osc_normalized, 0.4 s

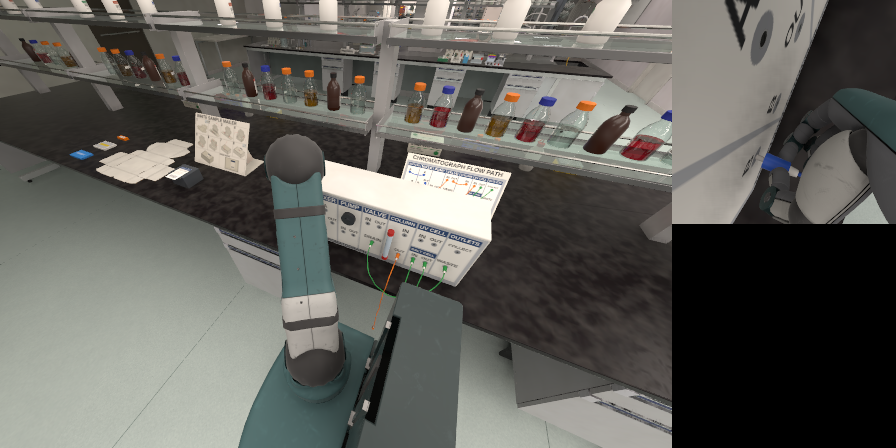R 356 -458 903, 71 -46 -53, -59 3 -81, 1, tips 18 35 106, 19 57 108, 7 46 63. Base. Head -66 46. Camera -27 100 1590, 29 -64 -72, -91 -41 0

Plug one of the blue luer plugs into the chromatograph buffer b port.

[0.006, -0.035, 0.007, -0.053, -0.035, -0.021, 1.00, 0.003, 0.022, -0.013, 0.005, -0.010, -0.010, 0.000, 0.000, 0.000, 0.000, 0.000, 0.000, 0.000, 0.000]
